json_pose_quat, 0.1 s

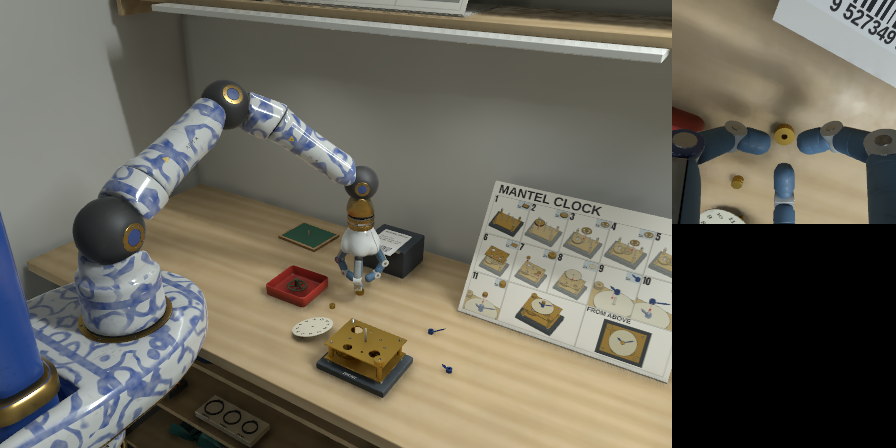R 546 -189 28, 0 -1 -100, -8 -100 1, 26, tips 0 -21 132, 18 10 132, -18 11 132. Base. Camera -446 -791 766, 74 50 -45, 56 -83 0
{"arm": {"position": [0.546, -0.189, 0.028], "rotation": [0.003, 0.999, -0.038, 0.000], "gripper": 0.026, "thumb": [0.000, -0.021, 0.132], "index": [0.018, 0.010, 0.132], "middle": [-0.018, 0.011, 0.132]}, "base": [0.000, 0.000, 0.000]}

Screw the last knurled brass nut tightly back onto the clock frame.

{"arm": {"position": [0.545, -0.190, 0.018], "rotation": [0.003, 0.999, -0.039, 0.001], "middle": [-0.018, 0.010, 0.132]}}
